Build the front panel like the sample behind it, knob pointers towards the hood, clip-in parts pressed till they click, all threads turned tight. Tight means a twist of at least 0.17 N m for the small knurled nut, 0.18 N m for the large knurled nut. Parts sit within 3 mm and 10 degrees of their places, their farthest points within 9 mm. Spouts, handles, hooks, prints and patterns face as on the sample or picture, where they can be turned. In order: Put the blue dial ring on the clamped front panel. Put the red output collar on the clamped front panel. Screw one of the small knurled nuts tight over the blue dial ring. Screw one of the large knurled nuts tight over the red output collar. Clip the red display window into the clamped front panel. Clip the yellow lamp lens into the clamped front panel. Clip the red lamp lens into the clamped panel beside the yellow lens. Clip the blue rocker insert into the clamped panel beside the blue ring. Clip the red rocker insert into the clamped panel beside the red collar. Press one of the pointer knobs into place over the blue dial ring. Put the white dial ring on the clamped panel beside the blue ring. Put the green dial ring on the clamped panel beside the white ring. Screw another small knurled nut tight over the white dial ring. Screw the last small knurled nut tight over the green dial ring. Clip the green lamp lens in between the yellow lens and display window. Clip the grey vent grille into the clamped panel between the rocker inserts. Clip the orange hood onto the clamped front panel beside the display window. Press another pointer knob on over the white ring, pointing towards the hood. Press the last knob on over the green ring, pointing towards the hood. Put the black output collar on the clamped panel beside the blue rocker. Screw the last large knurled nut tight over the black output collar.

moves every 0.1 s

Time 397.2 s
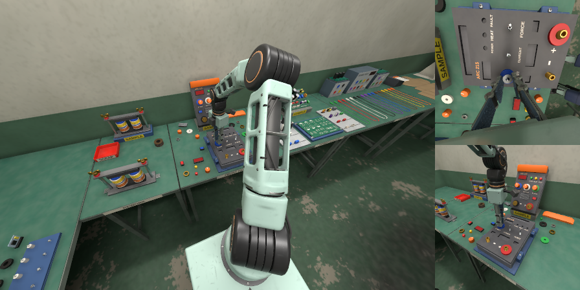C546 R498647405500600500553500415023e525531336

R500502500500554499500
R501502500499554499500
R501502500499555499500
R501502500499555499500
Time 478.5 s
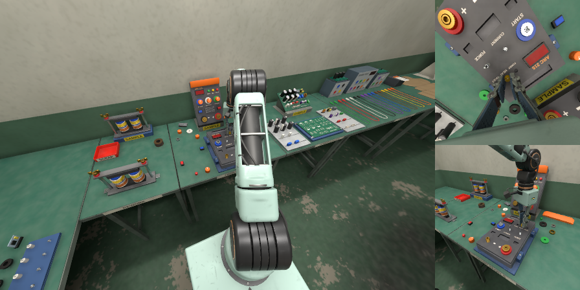C546 R517649428500600500400500510014e516545347

R500511500
R500515500
R500517500
R500519500
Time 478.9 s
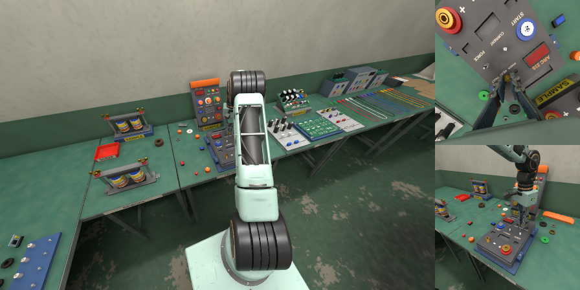C546 R516650429500600501400500510014e516546349

hold
R500520500
hold
hold
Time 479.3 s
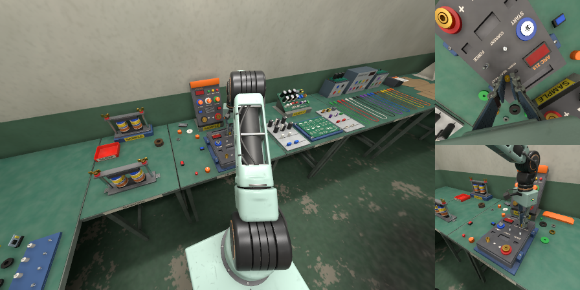C546 R516650429500600501400500510014e516546349

hold
R500511500
R500505500
R500502500499499500500
R500500500
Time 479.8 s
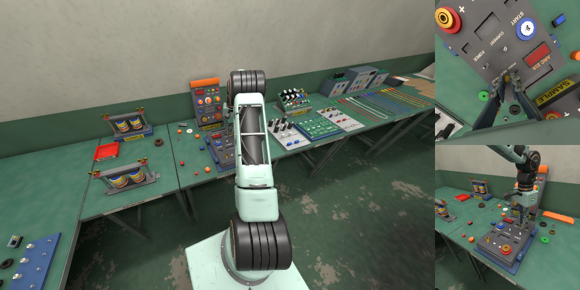C546 R516650428500600500400500510014e516545347

R500499500
R500498500
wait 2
R500498500500500500511
hold
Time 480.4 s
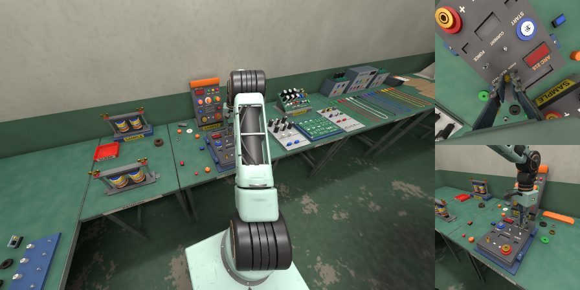C546 R516650428500600500400500510016e516545347

hold
hold
hold
hold
R500493499
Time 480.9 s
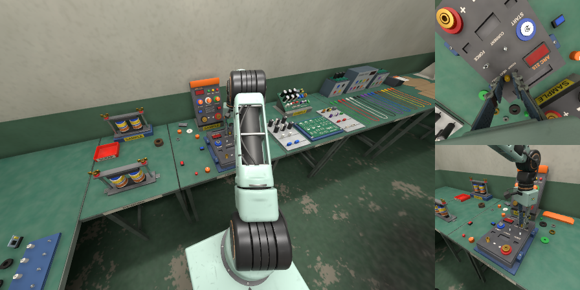C546 R516649428500600500400500509025e516545347

R498484497
R490477487
R482476476
R475481465
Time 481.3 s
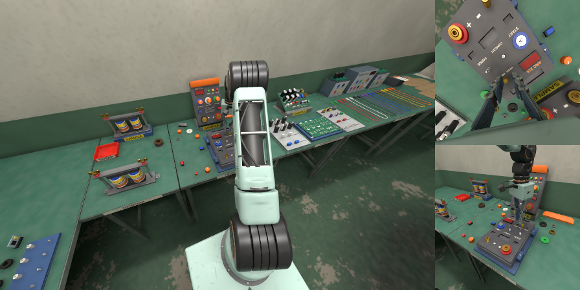C546 R512641422500600500400500510025e514537341

R472490459499500500505
R470498458e491474474
R469502458
R470504458
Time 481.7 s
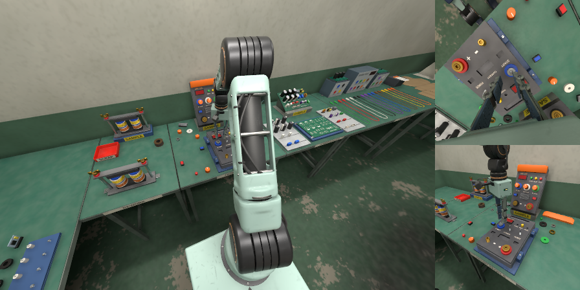C546 R499639404500600500400500510030e509524329

R470506458
R471507459
R470509458
R471511459
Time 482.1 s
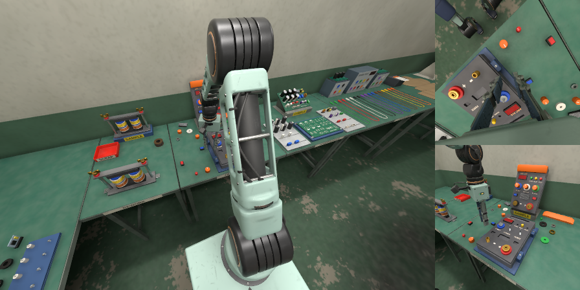C546 R486642385500600500400500510030e504517320

R470513458500500500500
R471514460
R473516462
R477518467499500500500
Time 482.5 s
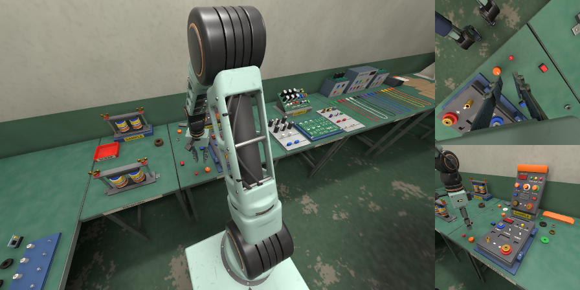C546 R473648368500600501400500510030e498515313

R482519474
R490517486
R496513494
R499506499
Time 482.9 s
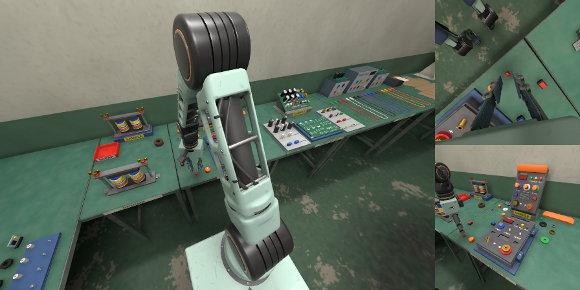C546 R468656360500600500400500510030e494516314

hold
R500500500
hold
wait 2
R500507500
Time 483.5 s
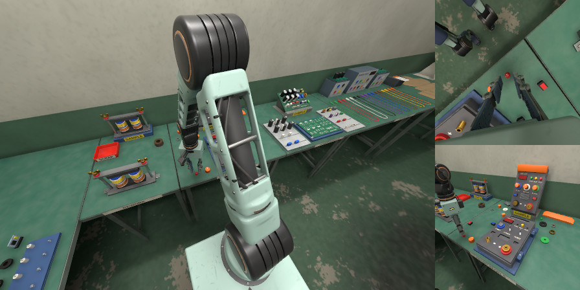C546 R468656360500600500400500510030e494517314

R500514500
R500515500
R500512500
R500507500
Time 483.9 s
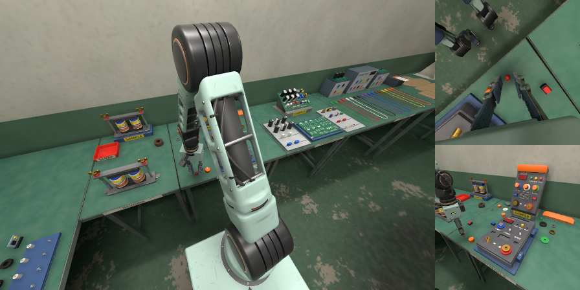C546 R468662360500600500400500510030e492519318

hold
hold
hold
R500500500500500500470
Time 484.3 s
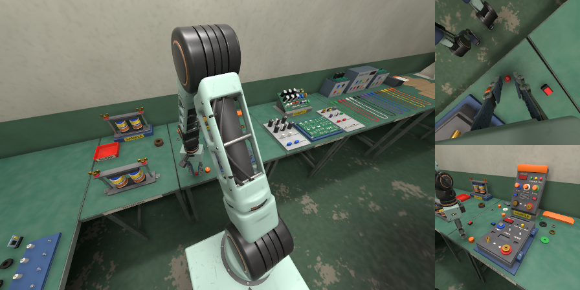C546 R468663360500600500400500510030e491520318

hold
hold
hold
hold
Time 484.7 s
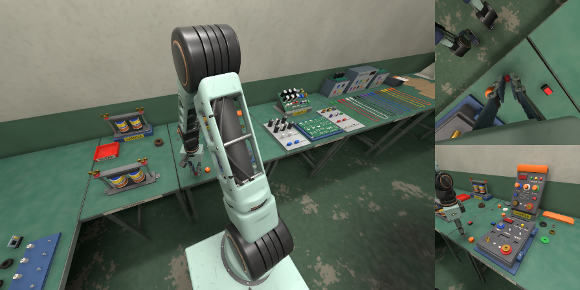C546 R468663360500600500400500510014e491520318

hold
R500496501
R500489501500501500500
R505480506500503500500
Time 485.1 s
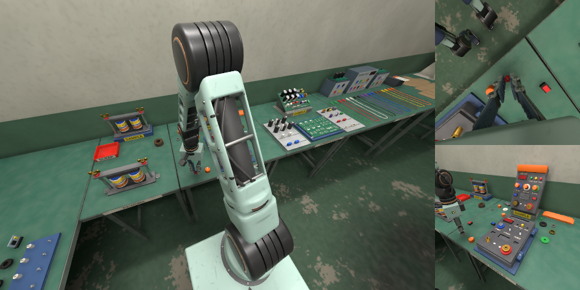C546 R468659361500600500401500511014e492519317

R512472516500506500500
R519469525500508500500
R525473532500509500500
R528479536500509500500
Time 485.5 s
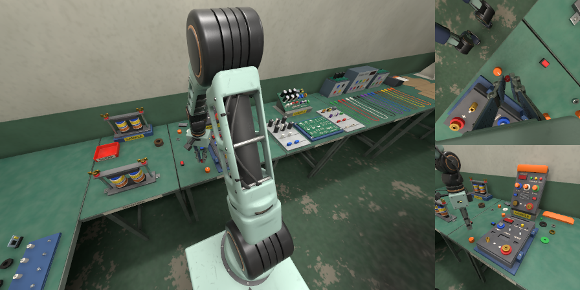C546 R477647372499600500403499523014e498515314

R529482538500509500500
R530485538500510499500
R531487539500510499500
R531490539500509500500
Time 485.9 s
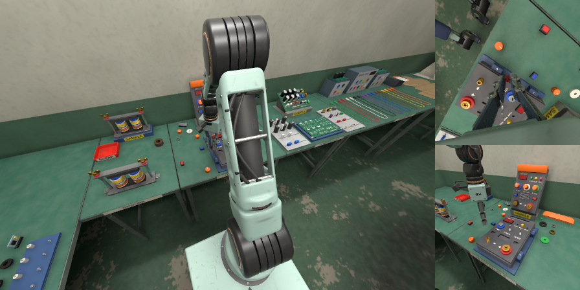C546 R491640389500600500407500537014e503518320

R531491539500509500500
R530493539501509500500
R531494540501510499500
R531496540501510500500
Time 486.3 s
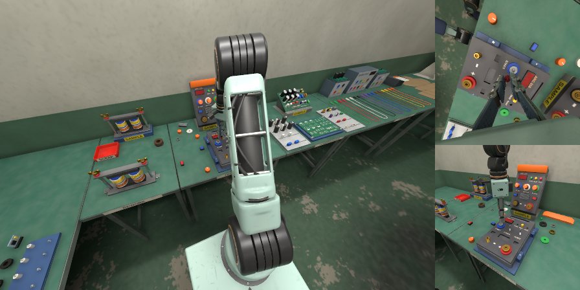C546 R505637407500600499413500550014e507524329

R531498540501509500500
R532501540501509500500
R531505540501509500500
R526511534501509500500
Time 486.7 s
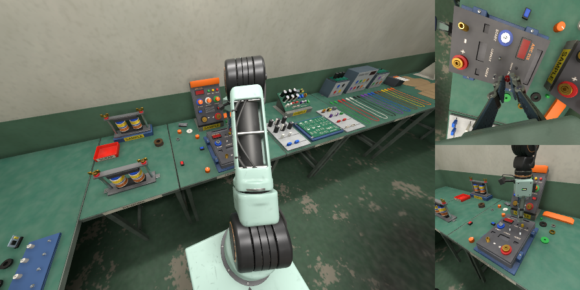C546 R518638424499600499421500562014e512536341

R521517526501508499500
R514518517501505499500
R506516508501503500500
R501509502
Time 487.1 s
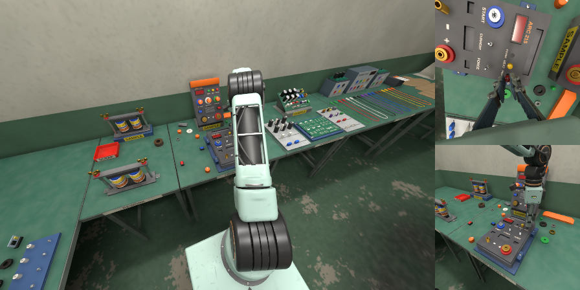C546 R523645430500600500426500567014e515546348

R500503500
hold
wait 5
R499502500
R499505500
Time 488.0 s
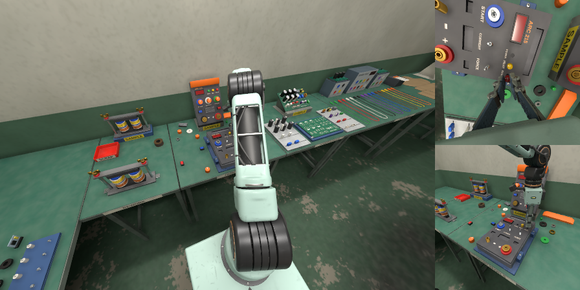C546 R523646430500600500426500567014e515546348

R500507500
R500508500
R500509500
R500510500
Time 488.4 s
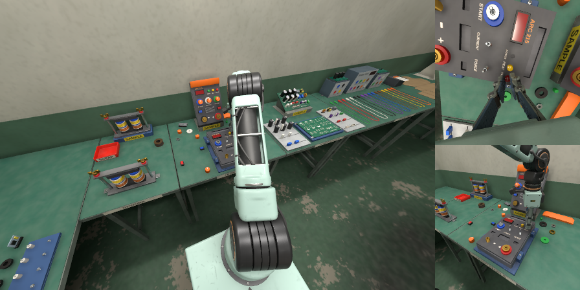C546 R523649430500600500426500567014e515548349

R500511500
R500516500
R500518500
R500519500
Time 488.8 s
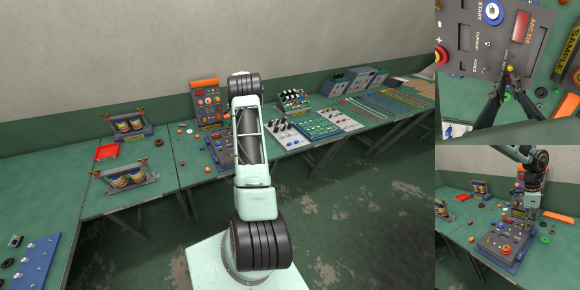C546 R523649431500600501426499567014e515548350

R500519500
R500520500
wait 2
R500512500
R500505500
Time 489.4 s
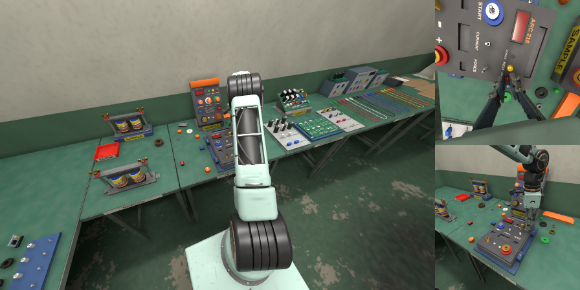C546 R523649430500600501426500567014e515548349

R500502500
R500500500
R500499500
R500498500
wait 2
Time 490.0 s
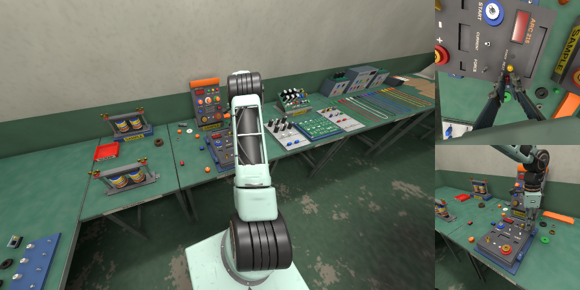C546 R523649430500600500426500567014e515548348

R500498500500500500511
hold
hold
hold
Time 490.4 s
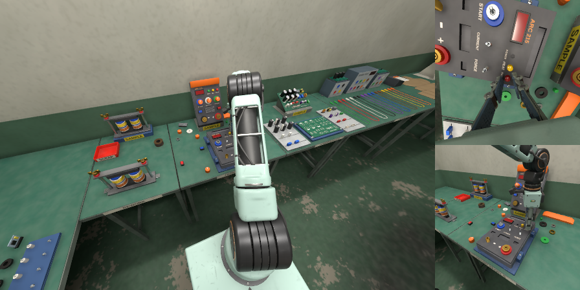C546 R523649430500600500426500567025e515548348

hold
hold
R500493500
R497485499500501500500
R484480493500505500500
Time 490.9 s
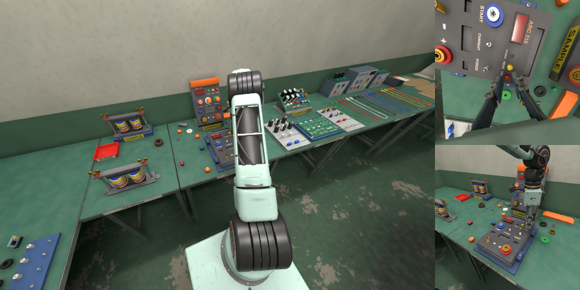C546 R523645430500600500426500568025e515546348

R470481486500509500500
R460485481500512500500
R457493479499513499509
R455499478499513499500
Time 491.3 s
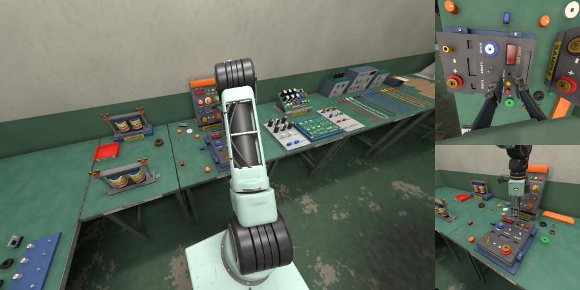C546 R507639422500600500439500579027e505537341

R455503478500512500500
R455506478500512500500
R456510479499512500500
R457515480499512500500
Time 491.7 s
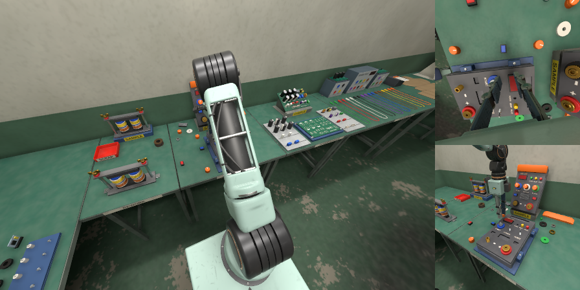C546 R487642413500600500455500589034e494533335

R461520481500512500500
R470525485500511500500
R481526490500509500500e490509503
R490522495500506500500e496508505
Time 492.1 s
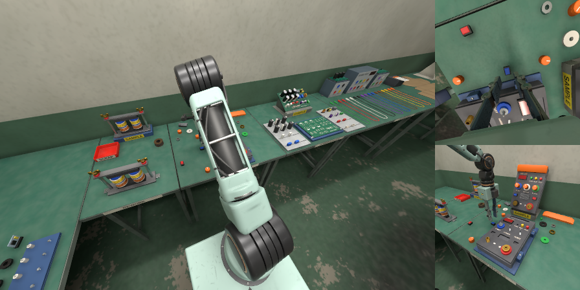C546 R473652406500600500470500595034e486536333

R497514499e498505504
R499506500e499502502
Re500501501
hold
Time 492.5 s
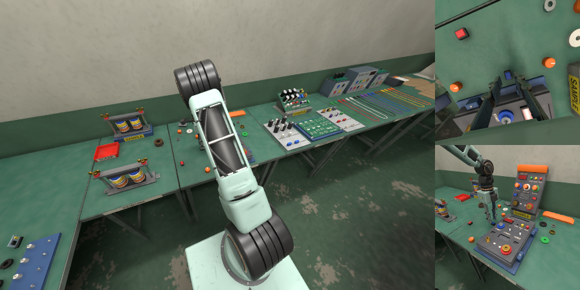C546 R472656406500600500472500596034e486537335

hold
hold
R500507501
R500514501
R500515501
